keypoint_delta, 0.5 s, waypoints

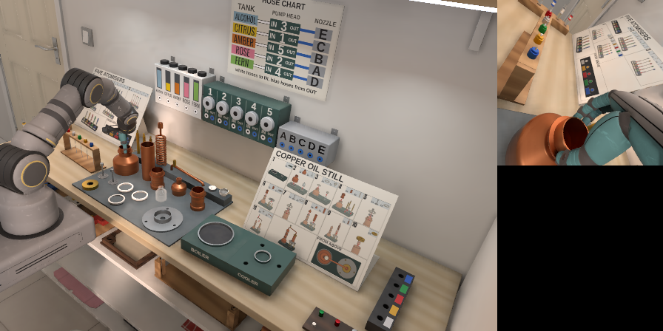R -428 720 1342, 0 100 0, -33 0 94, 43, tips 13 11 105, 20 65 105, 5 68 106. Base. Camera 1590, 4 49 87, 100 -9 0

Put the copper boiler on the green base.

R502501501491499516504500480t502527494i499486497m499487496
